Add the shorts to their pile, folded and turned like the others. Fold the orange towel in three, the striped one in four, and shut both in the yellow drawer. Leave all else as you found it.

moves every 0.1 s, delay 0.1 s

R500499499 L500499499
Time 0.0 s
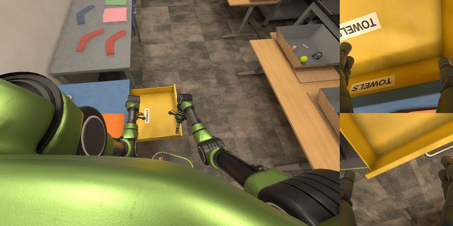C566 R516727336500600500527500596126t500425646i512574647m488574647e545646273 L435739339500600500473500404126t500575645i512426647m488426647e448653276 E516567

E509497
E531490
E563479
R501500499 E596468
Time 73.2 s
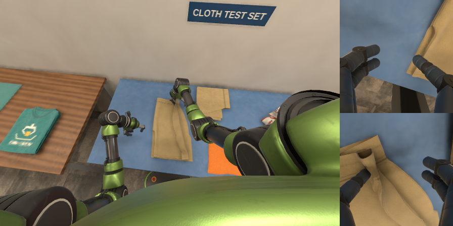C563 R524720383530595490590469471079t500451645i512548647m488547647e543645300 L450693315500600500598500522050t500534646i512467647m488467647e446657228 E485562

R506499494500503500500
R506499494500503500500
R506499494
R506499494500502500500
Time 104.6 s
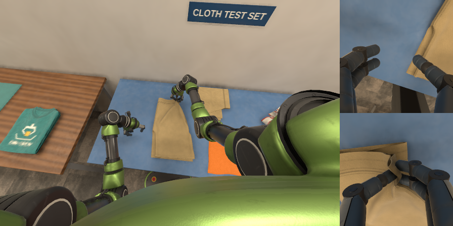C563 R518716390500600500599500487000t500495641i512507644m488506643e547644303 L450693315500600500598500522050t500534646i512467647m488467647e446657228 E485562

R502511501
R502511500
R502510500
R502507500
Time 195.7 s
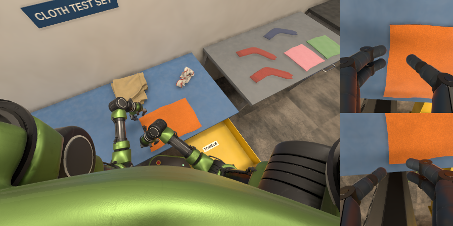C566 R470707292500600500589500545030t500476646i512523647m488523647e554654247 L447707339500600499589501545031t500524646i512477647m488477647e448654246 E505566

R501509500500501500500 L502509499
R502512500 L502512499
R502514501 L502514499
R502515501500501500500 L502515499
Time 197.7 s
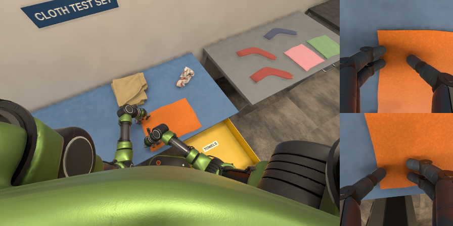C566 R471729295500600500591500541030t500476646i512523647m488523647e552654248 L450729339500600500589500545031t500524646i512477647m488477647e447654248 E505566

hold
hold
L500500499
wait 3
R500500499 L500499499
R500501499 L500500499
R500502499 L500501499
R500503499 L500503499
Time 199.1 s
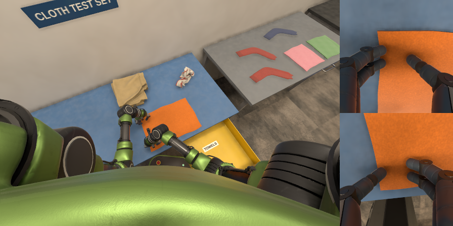C566 R471730295500600500591500541030t500476645i512523647m488524647e552654249 L450730339500600500589500545030t500524646i512477647m488477647e447654249 E505566

hold
Rt500499500
hold
L500502499
Li500501500m500501500
R501501499
hold
R501502499
Rt500499501m500499500
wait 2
Rt500504499i500497499m500496499 L501502500t500496499i500503499m500503499
R502502500t500511496i500491497m500491497 L502502500t500489497i500508498m500508498
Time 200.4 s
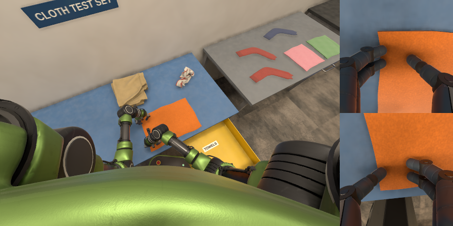C566 R471730295500600501591500541029t500477646i512523646m488523647e552654249 L449730340500600500589500545029t500524645i512478646m488478646e447654249 E505566

Rt500521492i500484495m500484495 Lt500480492i500515495m500515495
R503502501t500527487i500478492m500478492 L503501500t500473487i500522492m500521492
R503501500t500522489i500481493m500481493 L503501500t500476488i500520492m500520492
R503501500t500514494i500487496m500487496 L503500501t500486494i500513495m500513496
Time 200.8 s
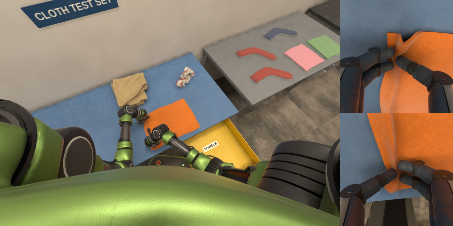C566 R472731295500600500591500541001t500492640i512510643m488510643e552654248 L450731340500600500589500545000t500506639i512490643m488491642e447654249 E505566

R504501500t500513494i500488496 L503501500t500488495i500513496m500511497
R504502500t500513494m500488496 L503501500
R504502501t500518491i500485494m500485494 L504501500t500484492i500516493m500514494
Rt500517491 L504501500t500484492i500516493
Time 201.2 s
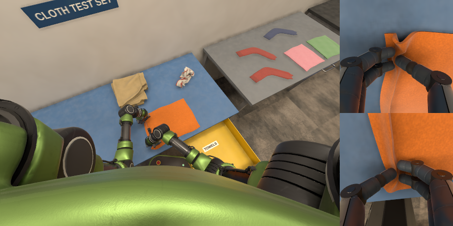C566 R473731295500600500591500541001t500492641i512510643m488510644e552654248 L451731340500600500589500545000t500507640i512490644m488492643e447654249 E505566

R504502501t500519490i500484493m500484493 L504502501t500482490i500517492m500515493
R504502501t500520489i500483492m500483492 Li500518492m500516493
R505503501 L503502500t500482490
L503502500
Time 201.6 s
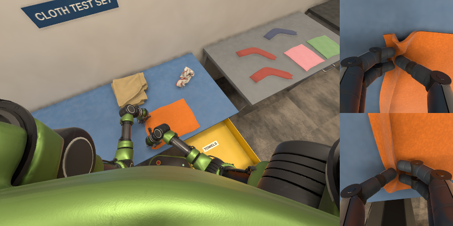C566 R473731296500600500591500541000t500492641i512509644m488510644e553654248 L452731341499600500589500545000t500506640i512490644m488492643e447654250 E505566

R504502500 L503502500
R504502500 L503502500i500518492
R504502500 L503502500
R504503500
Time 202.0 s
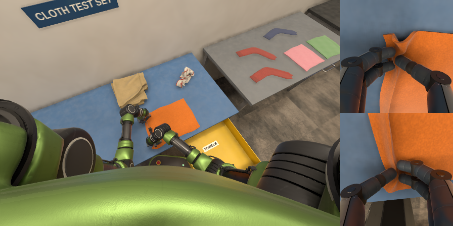C566 R474731296500600501591500541000t500492641i512509644m488510644e553654248 L453731341499600500589500545000t500507640i512491644m488492643e447654250 E505566

hold
hold
R502502499
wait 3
R502499499 L501498499
R502495500 L501494499
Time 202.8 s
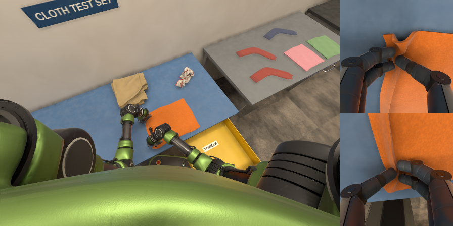C566 R474731296500600501591500541000t500492641i512509644m488510644e553654248 L453731341499600500589500545000t500507640i512491644m488492643e447654250 E505566

R503490500 L502489500t500481489m500516492
R503486501 L503485500i500518491
R504483501 L504482500i500518491m500517492
R505482501 L505482501
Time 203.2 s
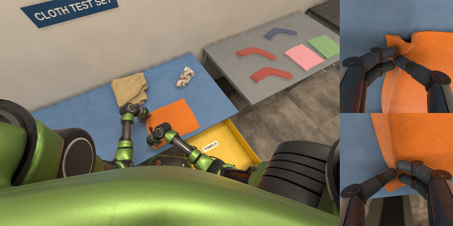C566 R475727296500600500591500541001t500492641i512509644m488510644e554654247 L454727341500600500589500545000t500506640i512491644m488492644e447654249 E505566

R506481502 L506481502
R508481503 L508481503
R510481505 L510480505
R512481505 L513481505
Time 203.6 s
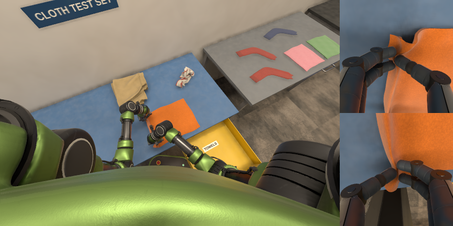C566 R477721298500600500591500541001t500492641i512509644m488510644e555654246 L456721343500600500589500545000t500506640i512491644m488492644e447654249 E505566

R514484506 L514483506
R515486506 L515486506
R516489506 L515489507
R516491507 L516491507
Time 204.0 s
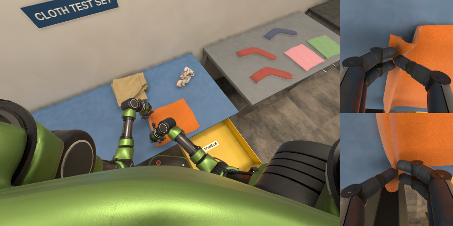C566 R482716300500600500591500541001t500492641i512509644m488510644e557654244 L460716345499600500589501545000t500506640i512491644m488492644e446654251 E505566

R516493507 L516493507
R515495507 L516494507
R514496506 L514496506
R512498505 L512497505
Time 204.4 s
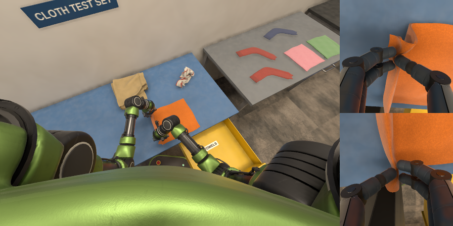C566 R487714303500600500591500541001t500492641i512509644m488510644e558654243 L465714347499600500589501545000t500506640i512491644m488492644e446654253 E505566

R509499503 L508498503
hold
L502499500
hold
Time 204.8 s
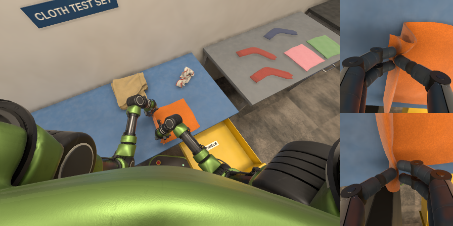C566 R489714304500600500591500541001t500492641i512509644m488510644e558654242 L467714348499600500589501545000t500506640i512491644m488492644e446654254 E505566

hold
R503500501 L504500501
R507501503 L507501503
R511503505 L511503505501500499500
R513505506499500500500 L513504506
R514507506 L514506507
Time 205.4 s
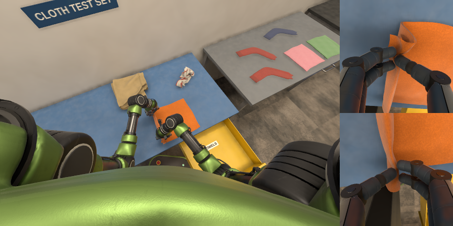C566 R491715305500600500591500541001t500492641i512509644m488510644e558654242 L470714350500600500589500545000t500506640i512491644m488492644e446654256 E505566

R514508506 L514507507
R514509506 L514509507
R514510506 L514510507
R513511506 L513511506
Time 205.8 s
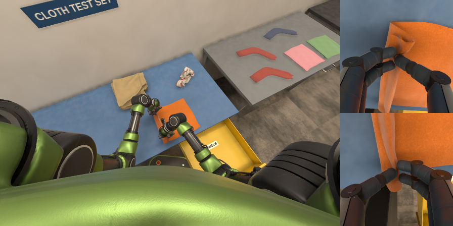C566 R496717307500600499591500541001t500492641i512509644m488510644e558654242 L474717352500600500589500545000t500506640i512491644m488492644e447654259 E505566

R512513505500499500500 L512512506
R510514504 L511513505
R509513503 L509513505
R507512502501499500500 L508513503
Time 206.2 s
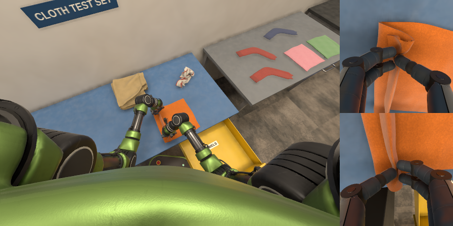C566 R499722309500600499591500541001t500492641i512509644m488510644e557654242 L478721354500600500589500545000t500506640i512491644m488492644e447654262 E505566

R506511502 L506511502
L504507501
R502504500
L501501500
